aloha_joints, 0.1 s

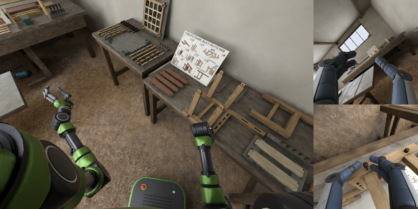R joints -9 -9 111 -32 -102 -32, 480 -238 825, 57 -9 -82, 61 71 35, 18, tips 0 -18 145, 12 17 147, -12 17 147. L joints 50 5 95 49 -35 -9, 529 684 1045, 62 73 30, 65 -26 -71, 45, tips 0 32 146, 12 -30 146, -12 -31 146. Torso joints 635. Base. Head 8 55. Camera 104 11 1630, 57 8 -82, 14 -99 0
[0.880, 0.085, 1.662, 0.863, -0.619, -0.163, 0.36, 0.000, 0.032, 0.146, 0.012, -0.030, 0.146, -0.012, -0.031, 0.146, -0.163, -0.162, 1.934, -0.565, -1.786, -0.552, 0.15, 0.000, -0.018, 0.145, 0.012, 0.017, 0.147, -0.012, 0.017, 0.147, 0.635, 0.000, 0.000, 0.000, 0.139, 0.961]

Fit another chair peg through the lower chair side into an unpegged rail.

[0.880, 0.085, 1.662, 0.863, -0.619, -0.163, 0.36, 0.000, 0.032, 0.146, 0.012, -0.030, 0.147, -0.012, -0.031, 0.146, -0.196, -0.175, 1.944, -0.577, -1.766, -0.555, 0.14, 0.000, -0.018, 0.145, 0.012, 0.017, 0.147, -0.012, 0.017, 0.147, 0.635, 0.000, 0.000, 0.000, 0.139, 0.961]
